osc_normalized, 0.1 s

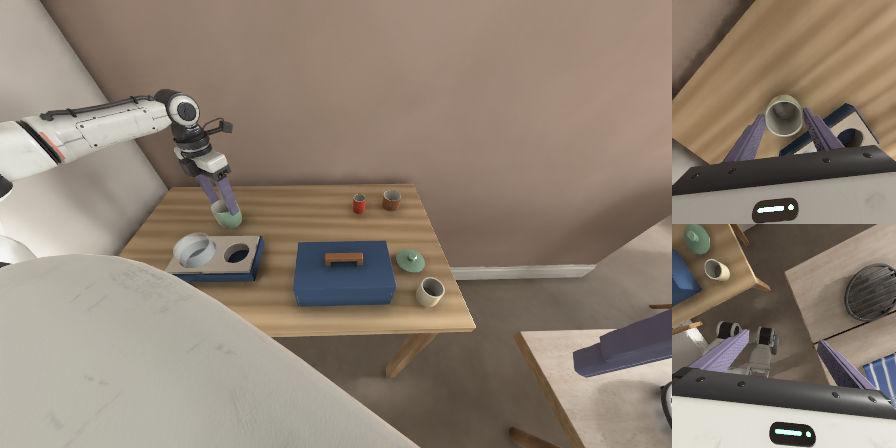R 330 -229 217, 0 0 -100, 0 -100 0, 128. L 380 564 71, 0 0 -100, 0 -100 0, 71. Base. Head 31 46. Camera 138 42 496, 59 36 -73, 52 -85 0

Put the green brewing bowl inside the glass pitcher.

[0.000, 0.000, 0.000, 0.000, 0.000, 0.000, -1.00, -0.017, -0.007, 0.091, 0.000, 0.000, 0.000, 0.04, 0.000, 0.000, 0.000, 0.000, 0.000]
